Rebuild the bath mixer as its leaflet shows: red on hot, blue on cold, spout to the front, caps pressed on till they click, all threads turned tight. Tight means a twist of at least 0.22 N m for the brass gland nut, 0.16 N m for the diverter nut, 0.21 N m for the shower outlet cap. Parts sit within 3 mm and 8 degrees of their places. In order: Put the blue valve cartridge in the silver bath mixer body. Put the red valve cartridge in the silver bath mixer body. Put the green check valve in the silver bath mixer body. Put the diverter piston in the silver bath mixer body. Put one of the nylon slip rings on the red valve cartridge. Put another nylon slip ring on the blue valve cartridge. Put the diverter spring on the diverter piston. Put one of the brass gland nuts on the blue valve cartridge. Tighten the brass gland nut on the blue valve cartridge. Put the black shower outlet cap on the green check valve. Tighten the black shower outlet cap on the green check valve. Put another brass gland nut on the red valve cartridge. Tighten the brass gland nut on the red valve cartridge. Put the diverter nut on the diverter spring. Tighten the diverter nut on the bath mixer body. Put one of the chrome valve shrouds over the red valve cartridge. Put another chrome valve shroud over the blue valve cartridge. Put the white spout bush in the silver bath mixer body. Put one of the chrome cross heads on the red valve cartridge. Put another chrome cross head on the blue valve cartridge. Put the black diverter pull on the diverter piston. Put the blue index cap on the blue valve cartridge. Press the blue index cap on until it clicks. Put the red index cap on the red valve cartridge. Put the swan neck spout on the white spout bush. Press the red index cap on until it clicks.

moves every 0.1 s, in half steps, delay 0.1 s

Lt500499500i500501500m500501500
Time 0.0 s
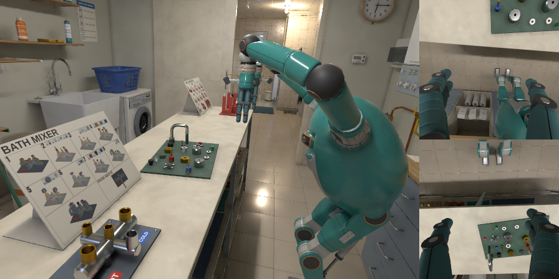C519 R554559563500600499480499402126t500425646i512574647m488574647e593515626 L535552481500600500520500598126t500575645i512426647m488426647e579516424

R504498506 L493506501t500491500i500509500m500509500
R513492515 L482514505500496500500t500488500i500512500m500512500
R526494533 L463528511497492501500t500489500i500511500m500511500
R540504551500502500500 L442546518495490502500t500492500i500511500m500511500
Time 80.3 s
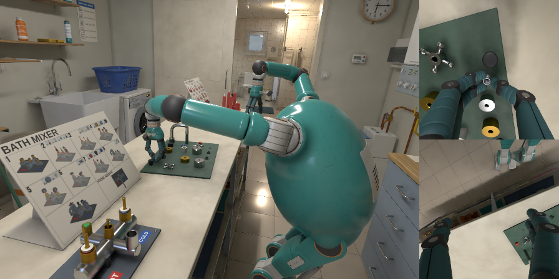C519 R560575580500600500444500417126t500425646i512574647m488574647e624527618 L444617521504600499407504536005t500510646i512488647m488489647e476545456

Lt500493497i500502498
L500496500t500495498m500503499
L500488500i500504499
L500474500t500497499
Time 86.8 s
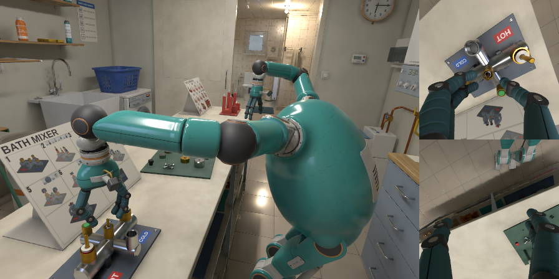C519 R560575580500600500444500417126t500425646i512574647m488574647e624527618 L445594380503600503427504432046t500532646i512468647m488470647e518543375

L502444586500516500500
L504450605500520500500m500498500
L503460615500522500500
L505478621501524498500
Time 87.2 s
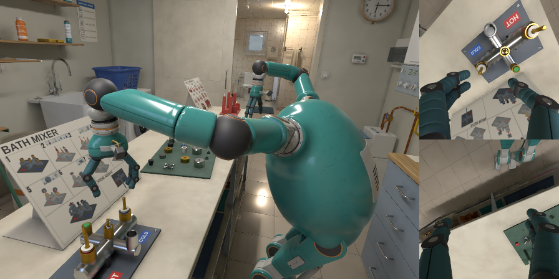C519 R560575580500600500444500417126t500425646i512574647m488574647e624527618 L446582397503600502419504441066t500542645i512459647m488459646e515541377

L504494624501524498500
L504508624502522501500
L504518624502522501500
L506524623502522501500
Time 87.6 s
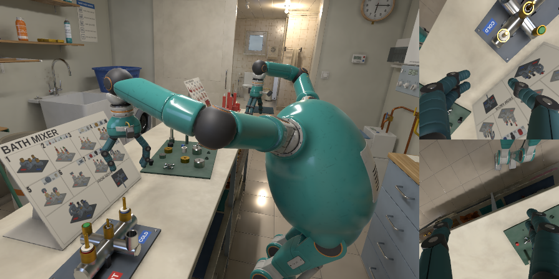C519 R560575580500600500444500417126t500425646i512574647m488574647e624527618 L447580424503600502410504456067t500542645i512459647m488459647e507538383

L504524623502524501500
L504524623502524501500e453480559
L504526623500522500500e451480567
L504522623502522501500e450486575
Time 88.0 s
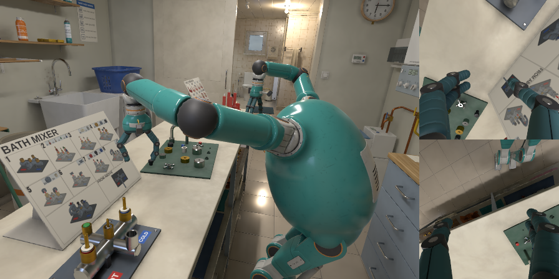C519 R560575579500600500444500417126t500425646i512574647m488574647e624527618 L448586450503600501404504472067t500542645i512459647m488459647e496535394

L504526623502522501500e451490581
L504524623502522501500
L504524623502522501500
L504526623500524500500
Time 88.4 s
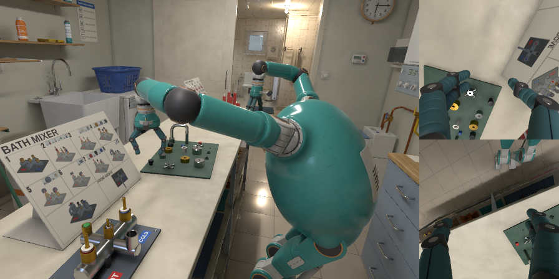C519 R560575580500600500444500417126t500425646i512574647m488574647e624527618 L449591477503600501401503489067t500542645i512459647m488459647e486533412

L504526623499524502500
L504526623501522503500e476506608
L504524623502522501500e484510610
L504524623502522501500e490516615
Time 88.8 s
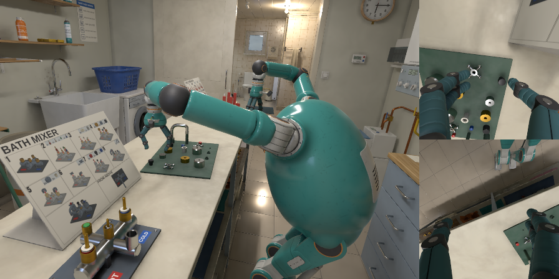C519 R560575580500600500444500417126t500425646i512574647m488574647e624528618 L450597504503600500400503506067t500542645i512459647m488459647e479534435

L506526623502522501500e499518620
L506528623501522503500e508524620
L506528619501522503500
L504532609501520503500
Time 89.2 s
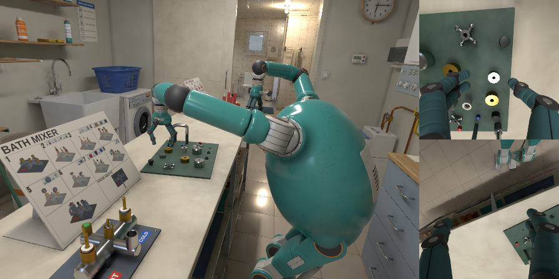C519 R560575580500600500444500417126t500425646i512574647m488574647e624528618 L452602530503600500403503522067t500542645i512459647m488459647e478538461

L502528595501516503500
L501528565501512503500
L501520538502508501500
L499510515
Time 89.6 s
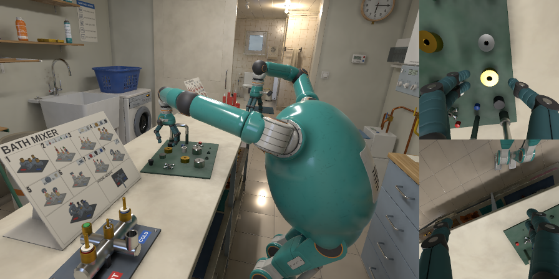C519 R560575580500600500444500417126t500425646i512574647m488574647e624528618 L453609550502600499406502535067t500542645i512459647m488459647e485547483

L500504504
hold
hold
L501508498499500502500t500496501i500504500m500504500
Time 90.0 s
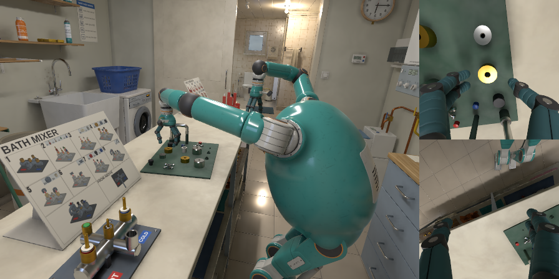C519 R560575580500600500444500417126t500425646i512574647m488574647e624528618 L453610552502600500407502536067t500542645i512459647m488459647e486548486

L501516498t500495501i500505500m500505500
L504528497t500495500i500505500m500505500
L504534497t500495500i500505500m500505500
L501530498t500495500i500505500m500505500
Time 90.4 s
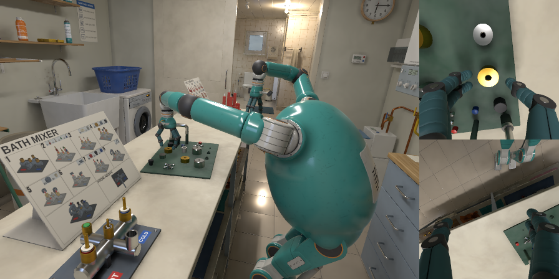C519 R560575580500600500444500417126t500425646i512574647m488574647e624528618 L453614552501600500407502536057t500538646i512463647m488463647e485549485

L500518500t500495500i500505500m500505500
L500510500t500495500i500505500m500505500
Lt500495500i500505500m500505500
Lt500495500i500506500m500505500
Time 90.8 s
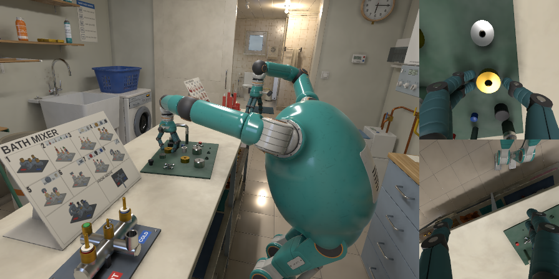C519 R560575580500600500444500417126t500425646i512574647m488574647e624528618 L453618552501600500407501536046t500532646i512469647m488469647e485551485

Lt500495500i500506500m500505500
Lt500495500i500506500m500505500
Lt500495500i500506500m500505500
Lt500499500i500501500m500505500
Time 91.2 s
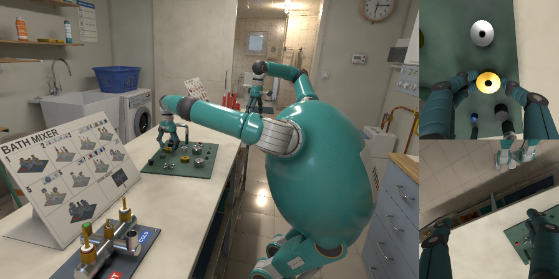C519 R560575580500600500444500417126t500425646i512574647m488574647e624528618 L453618552501600500407501536034t500526646i512475647m488474647e485551485

Lt500495498i500504498m500503499
Lt500486495i500511496m500509497
L500498500t500478492i500516495m500514495
L500490500t500483494i500513496m500512496
L500480500t500484495
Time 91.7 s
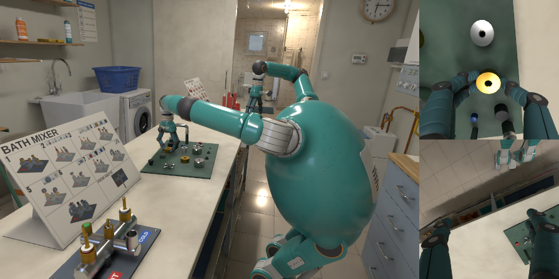C519 R560575580500600500444500417126t500425646i512574647m488574647e624528618 L453618552501600500407501536032t500525645i512476646m488476646e485551485

L500466500
L500458500
L500460500t500482494i500515496m500513496
L500472500t500480492i500517495m500515495
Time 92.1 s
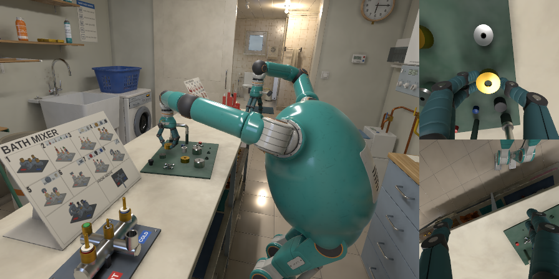C519 R560575580500600500444500417126t500425646i512574647m488574647e624528618 L453612552501600500407501536031t500524645i512476646m488476646e485548485

L500486500t500478491i500518494m500517494
L502496501498500499500
Lm500517495
hold
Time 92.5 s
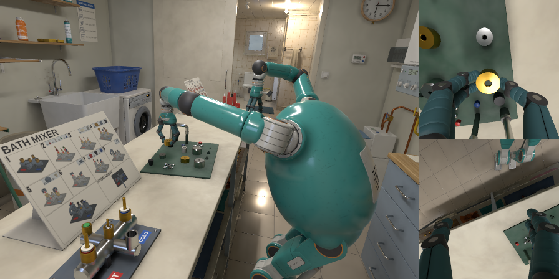C519 R560575580500600500444500417126t500425646i512574647m488574647e624528618 L453608552502600499407502536031t500524645i512476646m488476646e486547485

L499498497
L499494488500494500500
L498486472500488500500
L498478445502474501500
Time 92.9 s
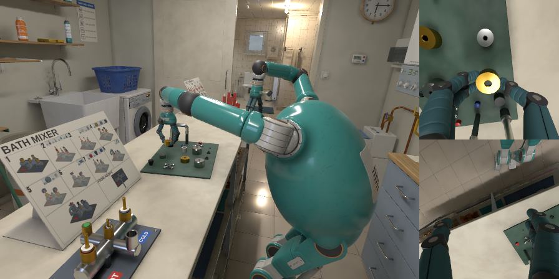C519 R560575580500600500444500417126t500425646i512574647m488574647e624528618 L453607551502600499406502534031t500524645i512476646m488476646e485546484

L498474419502462501500
L496474400500452500500
L497476394499446497500
L497478389499444497500e491464391
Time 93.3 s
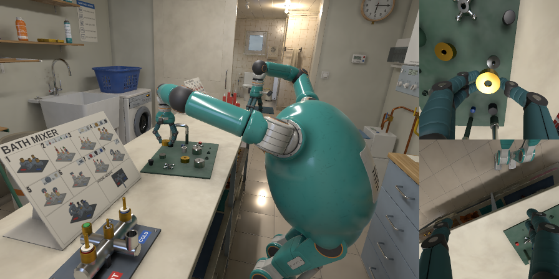C519 R560575579500600500444500417126t500425646i512574647m488574647e624528618 L453603535501600500400501509031t500524645i512476646m488476646e479539465

L497478389500442500500
L497478389500442500500
L497482387499442497500
L497478389501442498500
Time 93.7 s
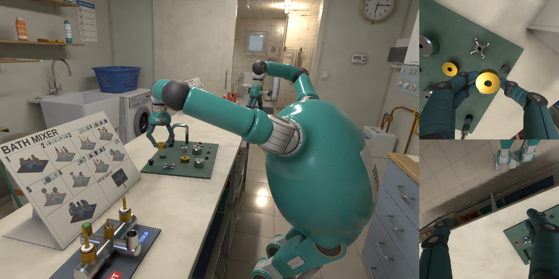C519 R560575580500600500444500417126t500425646i512574647m488574647e624527618 L452598511501600501406501467031t500524645i512476646m488476646e479532441

L497478389500444500500
L497480389498444499500
L496478391499442497500
L497478389499442497500
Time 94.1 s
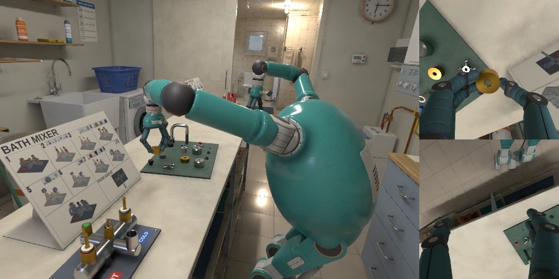C519 R560575580500600500444500417126t500425646i512574647m488574647e624528618 L451593487500600502428502431031t500524645i512476646m488476646e484531419

L497480389500444500500
L497480389500444500500
L496478391500444500500
L496478391498442499500
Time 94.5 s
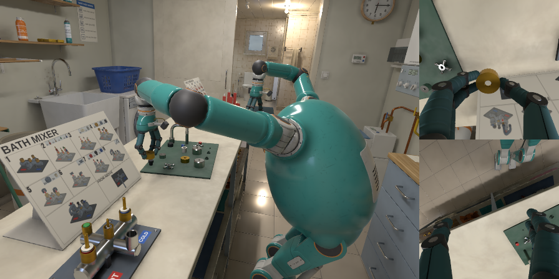C519 R560575580500600500444500417126t500425646i512574647m488574647e624528618 L450589463500600503464503407031t500524645i512476646m488476646e493533400

L498480390498442499500
L498480390501444498500
L497478389501444498500
L495480388498442499500
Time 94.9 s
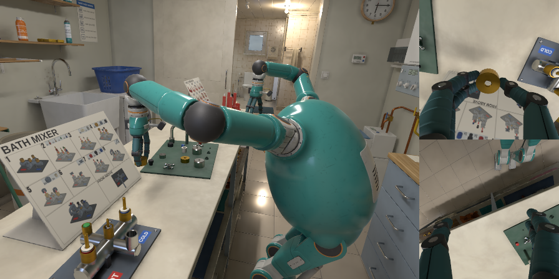C519 R560575580500600500444500417126t500425646i512574647m488574647e624528618 L449584439499600503506503400031t500524645i512476646m488476646e503538386

L497482389498444499500e537524465
L498484390498444499500e536526468
L497488392500444500500
L497498398500448500500
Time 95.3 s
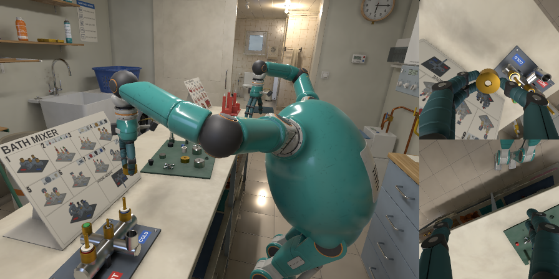C519 R560575580500600500444500417126t500425646i512574647m488574647e624528618 L448580415499600503547503412031t500524645i512476646m488476646e512543378

L496508409498456499500
L497512434498468499500
L499512462500480500500
L499508484
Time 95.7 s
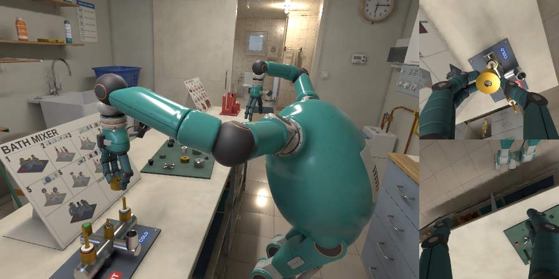C519 R560575579500600500444500417126t500425646i512574647m488574647e624527618 L447581396498600503573503432031t500524645i512476646m488476646e517545375

hold
L500500500497500501500
hold
hold
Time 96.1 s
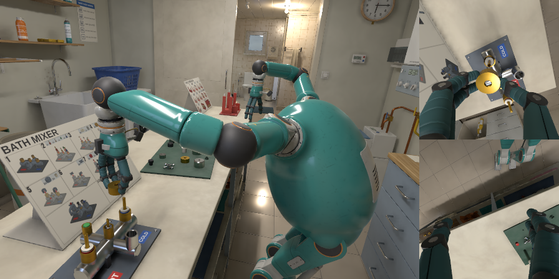C519 R560575580500600500444500417126t500425646i512574647m488574647e624527618 L447583394498600502576503435031t500524645i512476646m488476646e518545374

L505504507
L511510514
L514520516e511516492
L513530515502500501500
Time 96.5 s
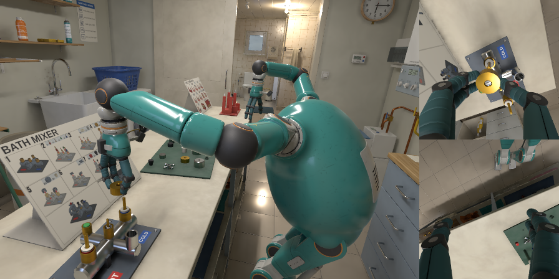C519 R560575580500600500444500417126t500425646i512574647m488574647e624527618 L448584395498600502576503435031t500524645i512476646m488476646e519545374

L508528511
L504524502
L500526500
L500532500
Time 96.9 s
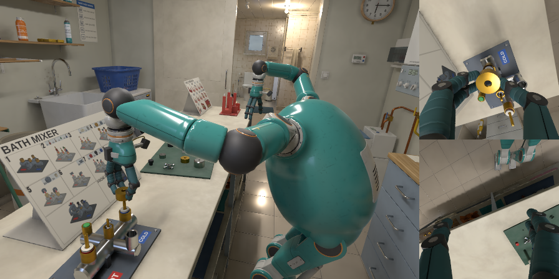C519 R560575580500600500444500417126t500425646i512574647m488574647e624527618 L450589397497600502576504435031t500524645i512476646m488476646e521548372

L500538500
L500542500
L500536500
L500522500
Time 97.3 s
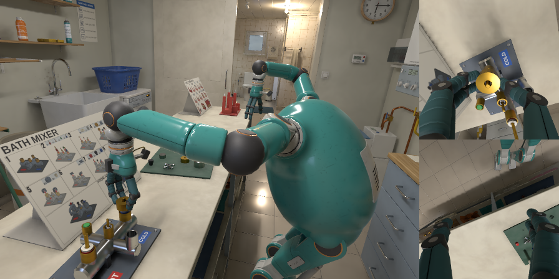C519 R560575580500600500444500417126t500425646i512574647m488574647e624527618 L450598397498600502576503435031t500524645i512476646m488476646e522548372

L501510498
hold
L500502500
hold
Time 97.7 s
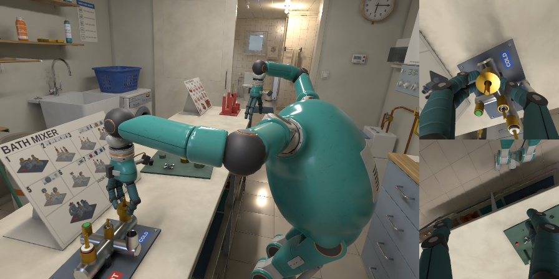C519 R560575580500600500444500417126t500425646i512574647m488574647e624527618 L450600398497600503576504435031t500524645i512476646m488476646e523548372

L500502500500506500500
L498502499500534500500e497506501
L499502497500566500500
L499502497500592500500
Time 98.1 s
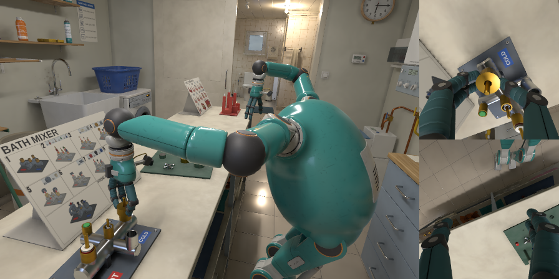C519 R560576580500600500444500417126t500425646i512574647m488574647e624527618 L450601397498600503564504423031t500524645i512476646m488476646e522548372

L498502499500608500500e495502502
L498502499500614500500t500479492m500518493
L496502498502614501500e492504503
L498502499500614500500
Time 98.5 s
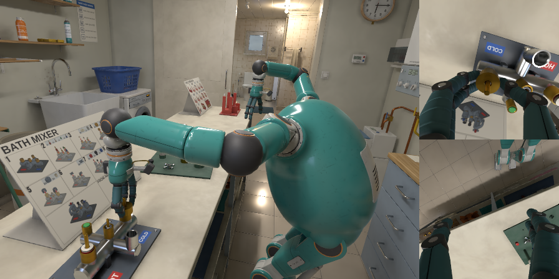C519 R560575580500600500444500417126t500425646i512574647m488574647e624527618 L450601397500600504490504401031t500524645i512476646m488476646e521549372

L497502501500616500500
L497502501500616500500e491500505
L497500501502616501500
L497502501502616501500
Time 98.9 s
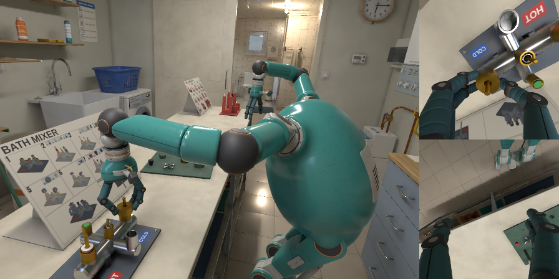C519 R560575580500600500444500417126t500425646i512574647m488574647e624527618 L449601398502600502418503442031t500524645i512476646m488476646e519548373

L497502501500614500500e494500504
L499500502500614500500
L499500502502616501500
L499502502502616501500e500502500
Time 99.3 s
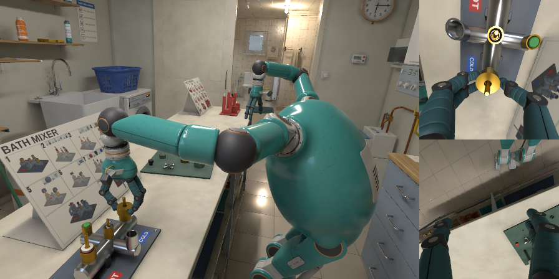C519 R560575580500600500444500417126t500425646i512574647m488574647e624528618 L449601398503600500403503523031t500524645i512476646m488476646e518548374

L499500502500616500500
L500500500500616500500e501506498
L500500500502616501500
L500500500502616501500e504506497
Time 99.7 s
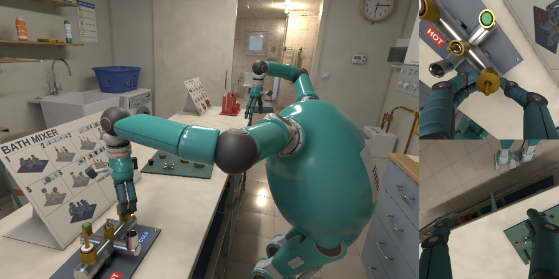C519 R560575580500600500444500417126t500425646i512574647m488574647e624528618 L450601398502600498454503589031t500524645i512476646m488476646e518548373

L502500501500614500500
L500500500500614500500e506506496
L500500500502616501500
L501500498502616501500e507512495
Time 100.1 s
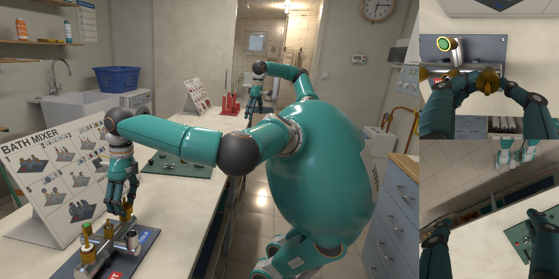C519 R560575580500600500444500417126t500425646i512574647m488574647e624528618 L450601398499600497537503593031t500524645i512476646m488476646e520549373

L501500498500616500500
L501500498500616500500
L501500498502614501500e506508496
L501500498502608501500
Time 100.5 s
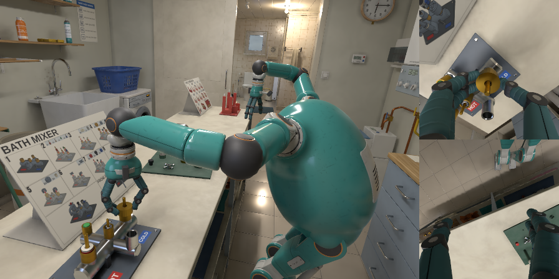C519 R560575580500600500444500417126t500425646i512574647m488574647e624527618 L450601398497600499594503533031t500524645i512476646m488476646e521550372

L501500498500594500500
L500500500500558500500e497504501
L500500500500522500500
hold
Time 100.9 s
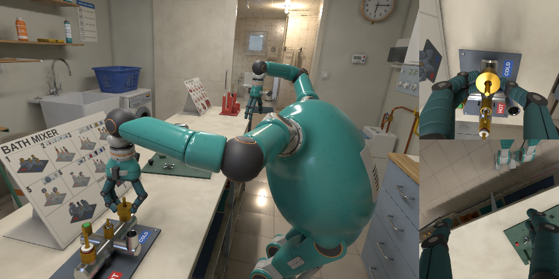C519 R560575580500600500444500417126t500425646i512574647m488574647e624528618 L450601398497600501598503479031t500524645i512476646m488476646e522552371

hold
Lt500484495i500514496m500513496
L500500500500494500500t500495499i500505499m500505499
L500500500500466500500t500501500i500499500m500499500
L499500502500434500500t500502500i500498500m500498500
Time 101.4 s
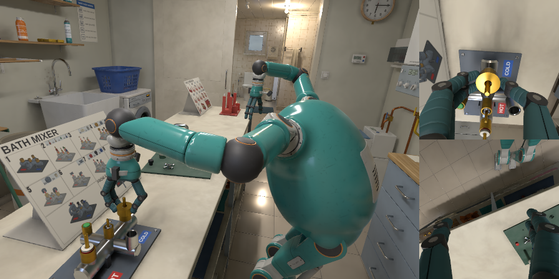C519 R560575580500600500444500417126t500425646i512574647m488574647e624528618 L450601398497600501598503479032t500525645i512476646m488476646e522552371

L499502502498408499500t500503500i500497500m500497500e497500501
L499502502498392499500t500503500i500497500m500497500
L499500502500386500500i500497500
L499500502500384500500t500502500e494494504
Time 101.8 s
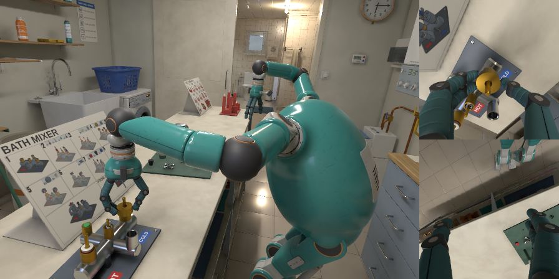C519 R560575580500600500444500417126t500425646i512574647m488574647e624527618 L450601398497600499591503541039t500528645i512473647m488472646e521551372

L497498501498384499500m500499500
L497498501498384499500e491498505
L497500501500384500500t500501500m500499500
L497500501499384502500
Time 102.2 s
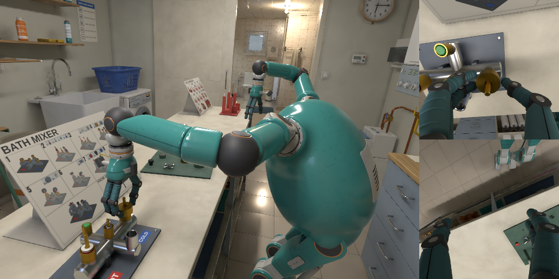C519 R560575580500600500444500417126t500425646i512574647m488574647e624527618 L450601398500600497529503596042t500530645i512471647m488471646e520550373

L498500499498382499500e494498504
L498500499498384499500
L496500498500384500500
L497500496500384500500e499496502
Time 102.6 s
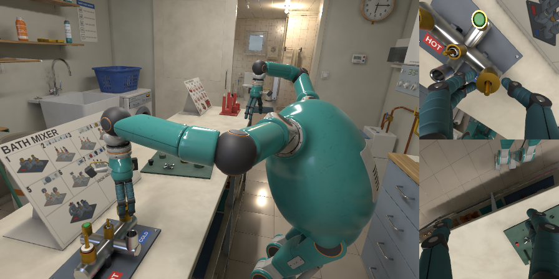C519 R560575580500600500444500417126t500425646i512574647m488574647e624527618 L449601398502600498446503584043t500531645i512470647m488470646e518549373

L499500497500384500500
L501500498498384499500e500500500
L502500496498384499500
L501500498500384500500e504504497
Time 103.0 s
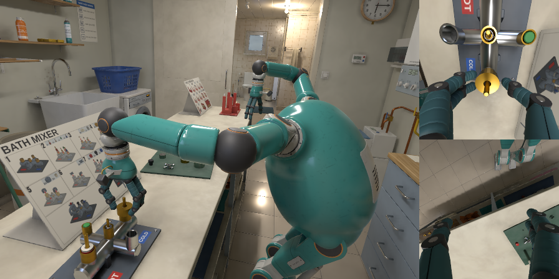C519 R560575580500600500444500417126t500425646i512574647m488574647e624528618 L449601398503600500401503513043t500531645i512470647m488470646e518548374

L501500498500384500500
L501500498500384500500e506502496
L504500497498384499500
L503500499500384500500e509502495
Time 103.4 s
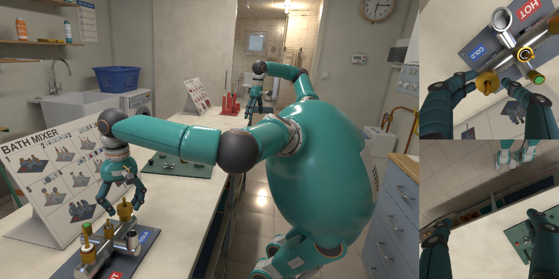C519 R560575580500600500444500417126t500425646i512574647m488574647e624528618 L449601397502600503426503433043t500531645i512470647m488470646e520548373

L503500499500384500500e507508495
L502500501500384500500
L502500501501384498500e505498498
L503502499499384497500
